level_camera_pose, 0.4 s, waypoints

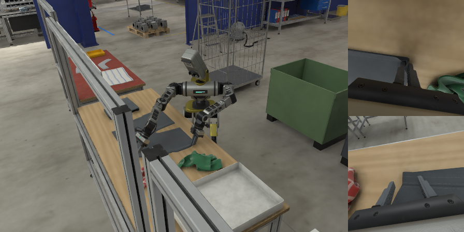R -339 1136 1469, -58 70 -42, -58 0 81, 60. L 69 1161 1570, -32 94 -13, 39 0 -92, 9. Base. Camera 1977, -3 51 86, 100 6 0
R415784617442570458442500581060 L517790642468594487539500408009 B500500500

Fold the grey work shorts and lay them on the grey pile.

L517791644469594487538500408006
